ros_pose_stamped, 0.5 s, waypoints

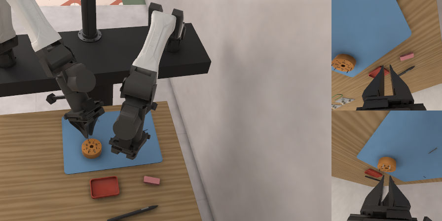R 419 -76 869, 55 32 -77, -57 82 -7, 14. L 513 41 868, 31 -15 -94, 60 79 7, 16. Camera 1024 -131 1732, -58 28 -77, 28 95 14
right_pose: {position: {x: 0.4186, y: -0.0763, z: 0.8695}, orientation: {x: -0.294, y: 0.894, z: 0.068, w: 0.332}}
right_gripper: {position: 0.0136}
left_pose: {position: {x: 0.5127, y: 0.0414, z: 0.8676}, orientation: {x: 0.320, y: 0.932, z: -0.020, w: 0.171}}
left_gripper: {position: 0.0156}

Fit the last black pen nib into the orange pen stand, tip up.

right_pose: {position: {x: 0.4109, y: -0.0655, z: 0.8934}, orientation: {x: -0.397, y: 0.820, z: 0.000, w: 0.412}}
left_pose: {position: {x: 0.4593, y: 0.0698, z: 0.8651}, orientation: {x: 0.470, y: 0.876, z: -0.015, w: 0.104}}
